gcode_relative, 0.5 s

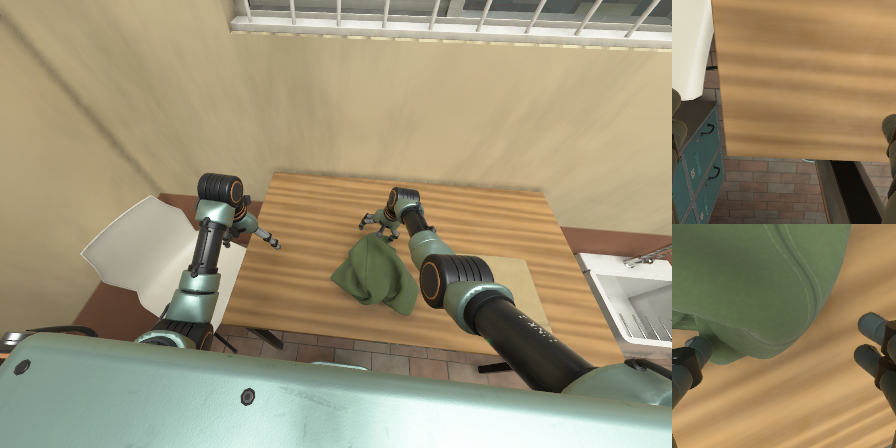R 623 -91 62, 12 20 -97, 34 91 23, 95, tips 0 -57 145, 12 56 147, -12 56 147. L 456 293 200, 0 0 -100, 0 -100 0, 126, tips 0 75 145, 12 -74 147, -12 -74 147. Base. Camera 126 9 831, 56 6 -83, 10 -99 0

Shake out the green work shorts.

T1 G91 G1 X-0.3 Y0.2 Z-1.8 A0.0 B0.0 C0.0 S95.4
